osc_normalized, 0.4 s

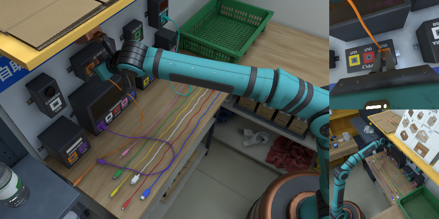R 1041 106 299, 80 -13 -59, 16 99 0, 11. Camera 551 615 906, 26 -57 -78, -91 -42 0

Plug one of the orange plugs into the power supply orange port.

[-0.003, -0.004, -0.001, -0.001, 0.007, 0.001, 0.46]
